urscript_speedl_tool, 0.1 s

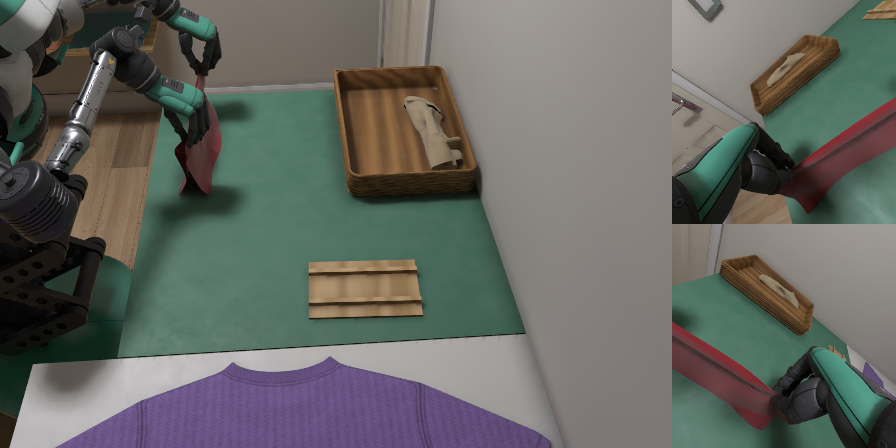R -280 818 1148, 1 100 0, 100 -1 3, 0, tips 15 34 124, 21 49 125, 4 50 125, -13 47 122, -27 49 110. L -289 818 1388, 0 100 -1, -100 0 -4, 0, tips 15 -37 125, 21 -50 125, 4 -51 125, -13 -47 122, -27 -49 110. Base. Camera 937, 0 68 74, 100 0 0

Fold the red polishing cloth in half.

speedl(in_tool([0.003, 0.122, 0.002, 0.18, 0.00, 0.00]), a=5) # right
rq_move(255) # right
set_thumb([0.000, 0.000, 0.000]) # right
set_index([0.000, 0.000, 0.000]) # right
set_middle([0.000, 0.000, 0.000]) # right
set_ring([0.000, 0.000, 0.000]) # right
set_little([0.000, 0.000, 0.000]) # right
speedl(in_tool([0.004, -0.127, 0.002, -0.19, 0.00, 0.00]), a=5) # left
rq_move(255) # left
set_thumb([0.000, 0.000, 0.000]) # left
set_index([0.000, 0.000, 0.000]) # left
set_middle([0.000, 0.000, 0.000]) # left
set_ring([0.000, 0.000, 0.000]) # left
set_little([0.000, 0.000, 0.000]) # left
set_base([0.000, 0.000, 0.00])
